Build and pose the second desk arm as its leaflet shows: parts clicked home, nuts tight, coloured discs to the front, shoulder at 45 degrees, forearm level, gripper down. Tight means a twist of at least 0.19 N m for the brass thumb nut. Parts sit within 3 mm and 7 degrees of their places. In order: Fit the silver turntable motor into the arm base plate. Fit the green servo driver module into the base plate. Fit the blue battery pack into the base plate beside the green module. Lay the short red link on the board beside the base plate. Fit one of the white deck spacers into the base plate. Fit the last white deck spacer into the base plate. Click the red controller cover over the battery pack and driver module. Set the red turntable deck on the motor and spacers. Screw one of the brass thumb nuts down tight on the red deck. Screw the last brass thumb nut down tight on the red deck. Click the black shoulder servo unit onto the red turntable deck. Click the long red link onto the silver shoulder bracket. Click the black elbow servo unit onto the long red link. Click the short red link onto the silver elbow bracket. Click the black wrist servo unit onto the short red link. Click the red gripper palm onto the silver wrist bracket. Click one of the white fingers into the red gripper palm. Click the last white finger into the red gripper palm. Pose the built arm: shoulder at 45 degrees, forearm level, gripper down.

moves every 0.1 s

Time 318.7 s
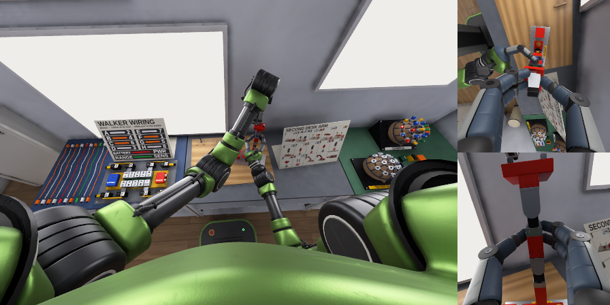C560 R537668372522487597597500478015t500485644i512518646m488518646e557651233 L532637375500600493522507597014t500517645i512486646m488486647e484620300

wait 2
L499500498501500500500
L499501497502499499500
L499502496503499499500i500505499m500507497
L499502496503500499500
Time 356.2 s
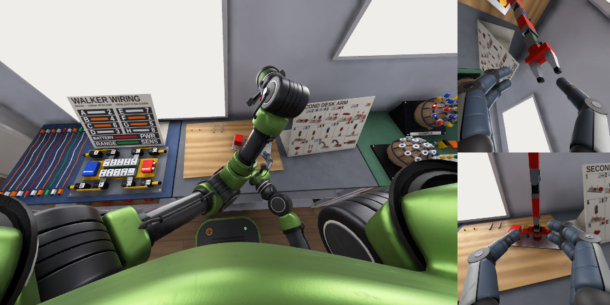C560 R532653332507523597600496494044t500469645i512530647m488530647e570633196 L538589364535568565441463572074t500546645i512455646m488455647e492626286

R498557443479494500500 L486518481528472460500
R498557443479494501500 L487523484526477460500
R498558443480494501500 L487527486524481460500
R499558444480494500500 L487527487523485461500
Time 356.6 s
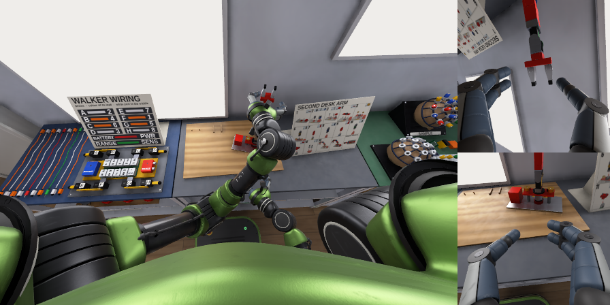C560 R532672314500544590600496502044t500469645i512530647m488530647e575623187 L534596360537529588412480543074t500546645i512455646m488455647e480641269

R499560445480494500500 L489523488521489466500
R499559449481495500500e539487504 L491517491518492473500
R499548460485496500500e542493512 L495509495512496483500
R499534473490497500500e539497517 L498504499506498491500
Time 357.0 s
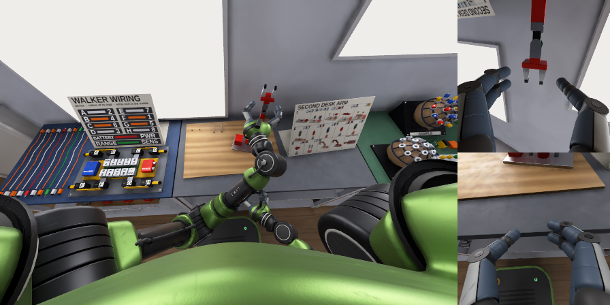C560 R531690298495561579600497508044t500469645i512530647m488530647e586618187 L532600358533502594406498533074t500546645i512455646m488455647e470647260

R500523484493499500500e529499516 L500502502
R500519488494499500500e526501517 L500500503
R499517489495499500500e526502519 L499499503
R499517489495499500500e528502522 L499499503
